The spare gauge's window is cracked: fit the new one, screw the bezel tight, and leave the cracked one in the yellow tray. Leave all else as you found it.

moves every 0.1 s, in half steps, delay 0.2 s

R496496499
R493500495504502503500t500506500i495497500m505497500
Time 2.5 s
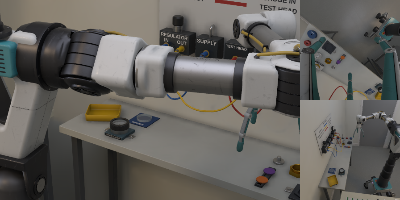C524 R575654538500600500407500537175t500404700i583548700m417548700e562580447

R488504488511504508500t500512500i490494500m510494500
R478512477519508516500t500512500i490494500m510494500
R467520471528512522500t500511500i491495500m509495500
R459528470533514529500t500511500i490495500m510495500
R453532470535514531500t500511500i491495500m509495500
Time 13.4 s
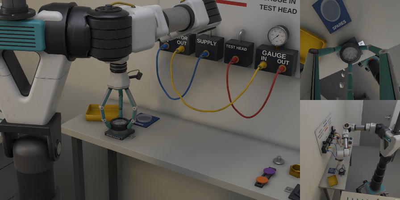C524 R472703655500600500507500400063t500463698i534520699m467520699e534589603

R498496498502390500500
R498496498500430500500
Ri449471478m552472478
hold
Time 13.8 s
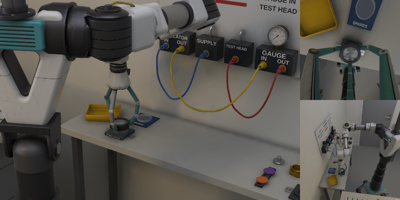C524 R471703655500600500572500430063t500463698i533520699m467519699e533586603

hold
hold
hold
hold
Rt500520496i473484493m528485493
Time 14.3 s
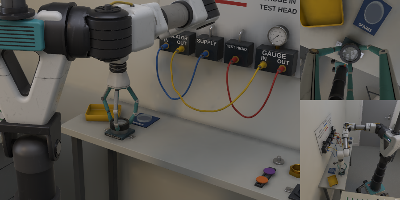C524 R471703655500600500581500441063t500463698i533520699m467520699e533586604

Rt500501500i500500501m500500501
R498496498502502500500t500499500i501500500m499500500
R498496498502504500500t500499500i501501500m499501500
R498498498500514500500t500499499i501501499m499501499
R498498498500530500500t500498500i502501500m499501500
R498498498500566500500t500497500i502502500m498501500e502502498
R498498498500602500500i502501500
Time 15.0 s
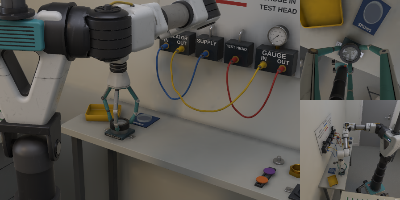C524 R472703655500600500579500439070t500460698i536521699m464521699e534586603

R498496498500628500500
R496496497500638500500t500499501m499500500
R498498498500642500500t500499501e505518495
R498498500500642500500t500499501
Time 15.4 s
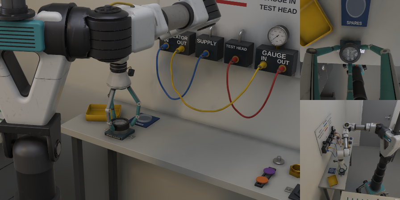C524 R472702655500600500541500409074t500457698i538522699m462522699e534587603

R498498498500642500500
R498498498500642500500e503518496
R498498498500642498500
R496498499500642500500
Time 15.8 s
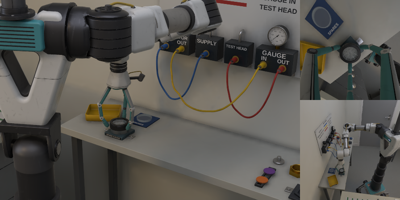C524 R472703655500600500462500408076t500456699i538522699m462522699e535590602

R496498497500642500500
R498498498500642500500e505518493
R498498498500642500500
R498498500500644500500
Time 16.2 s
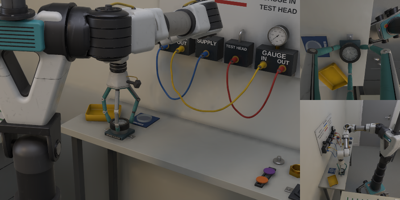C524 R472703655500600500406500465076t500456699i538522699m462522699e536593601

R498498500500644500500e503518494
R498498498500644500500
R498496498500642500500
R498496498500642500500
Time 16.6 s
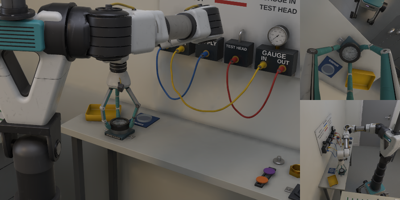C524 R472703655500600500411500545076t500456699i538522699m462522699e537596600

R498498498500642500500e503520493
R498498498500642500500
R498498500500642500500
R496498497500642500500e504522491
